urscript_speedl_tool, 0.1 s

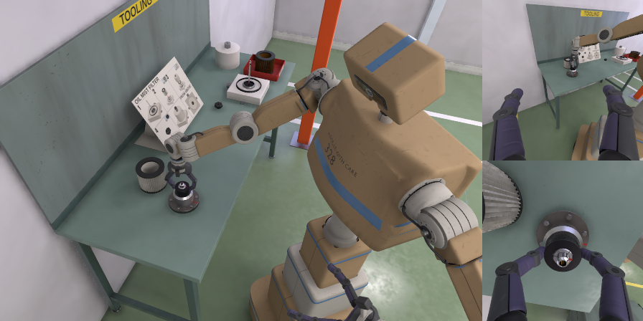R -202 1090 919, 0 100 0, 100 0 -10, 50, tips 0 -33 145, 0 34 146. L 192 772 349, -67 28 69, 70 -6 71, 126, tips 0 75 146, 0 -74 147. Base. Camera 2032, 2 71 70, 100 -3 0

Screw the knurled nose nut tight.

speedl(in_tool([0.002, 0.002, -0.004, 0.00, 0.00, 0.00]), a=5) # right
rq_move(184) # right
set_thumb([0.000, -0.090, 0.053]) # right
set_index([0.000, 0.114, 0.085]) # right
speedl(in_tool([0.000, 0.000, 0.000, 0.00, 0.00, 0.00]), a=5) # left
rq_move(0) # left
set_thumb([0.000, 0.000, 0.000]) # left
set_index([0.000, 0.000, 0.000]) # left
set_base([0.000, 0.000, 0.00])
